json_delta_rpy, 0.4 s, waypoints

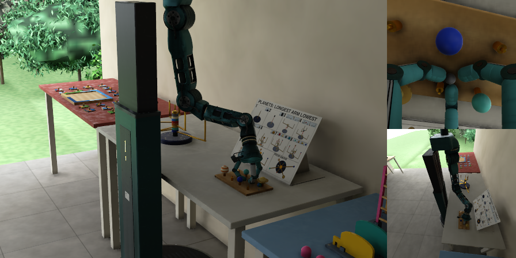R 231 -313 7, 0 0 -100, 31 95 0, 20, tips 0 -17 136, 16 9 136, -16 9 136. Base. Camera -879 -1819 769, 47 84 -28, 87 -49 0

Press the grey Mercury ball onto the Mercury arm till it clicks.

{"arm": {"position": {"x": -0.2, "y": 0.2, "z": -0.8}, "grip": 0.05, "thumb": {"thumb_x": 0.0, "thumb_y": 5.9, "thumb_z": 0.5}, "index": {"index_x": -6.4, "index_y": -3.4, "index_z": 0.5}, "middle": {"middle_x": 6.4, "middle_y": -4.4, "middle_z": 0.5}}}
